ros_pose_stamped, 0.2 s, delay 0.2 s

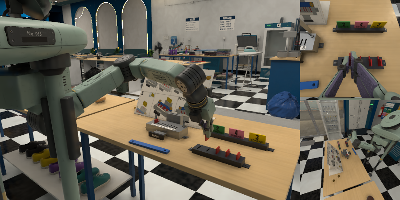R 400 -516 97, 50 -23 -84, -42 -91 0, 3. Base. Camera -380 -508 415, 94 24 -26, 25 -97 -3
pose: {position: {x: 0.4004, y: -0.5162, z: 0.0970}, orientation: {x: 0.936, y: -0.203, z: 0.279, w: 0.062}}
gripper: {position: 0.0029}
base: {forward: 0.0000, left: 0.0000, turn_left: 0.000}

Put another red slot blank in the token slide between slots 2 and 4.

pose: {position: {x: 0.4585, y: -0.4506, z: 0.1123}, orientation: {x: 0.936, y: -0.203, z: 0.280, w: 0.060}}
gripper: {position: 0.0000}
base: {forward: -0.0001, left: 0.0000, turn_left: 0.000}
